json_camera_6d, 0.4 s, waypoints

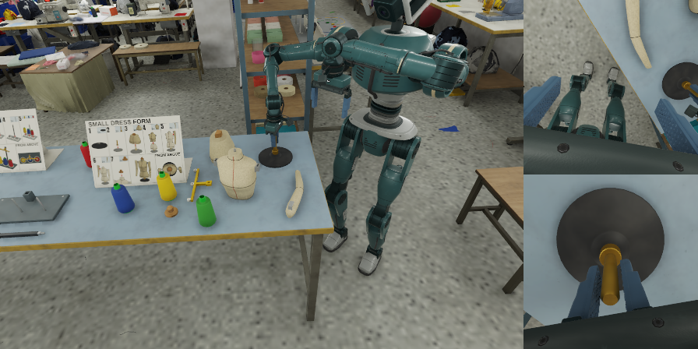R 63 -152 1475, 5 77 63, -38 60 -70, 23. L 228 -223 1051, 5 77 63, -72 -41 56, 110. Base. Camera 906, -5 -77 -63
{"right": {"position": [0.063, -0.152, 1.475], "rotation": [0.925, 0.201, -0.322, -0.376, 0.603, -0.704], "gripper": 0.023}, "left": {"position": [0.228, -0.223, 1.051], "rotation": [-0.690, 0.487, -0.535, -0.721, -0.407, 0.560], "gripper": 0.110}, "base": [0.000, 0.000, 0.000]}

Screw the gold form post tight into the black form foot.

{"right": {"position": [0.063, -0.152, 1.474], "rotation": [0.899, -0.312, 0.308, 0.435, 0.551, -0.712], "gripper": 0.023}, "left": {"position": [0.228, -0.224, 1.051], "rotation": [-0.691, 0.487, -0.535, -0.721, -0.408, 0.560], "gripper": 0.110}, "base": [0.000, 0.000, 0.000]}
